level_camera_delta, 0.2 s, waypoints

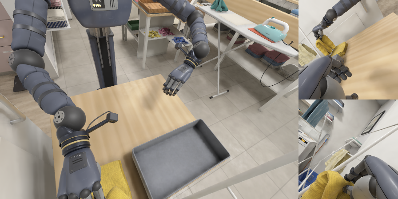R -60 395 -1, 32 70 -64, 32 -71 -63, 0, tips 12 39 123, 22 52 126, 3 52 128, -13 48 122, -27 49 109. L 152 467 450, -18 97 -19, 67 26 70, 39, tips 15 -20 124, 21 -73 125, 4 -74 125, -13 -74 121, -28 -76 109. Base. Camera 1389, 9 77 63, 99 -12 0

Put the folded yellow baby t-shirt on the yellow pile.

R494510512498500499501t508539478i497473486m502484491r500500500l500501500 L500500500500500500501t500500500i500500500m500500500l500500500 B500500500
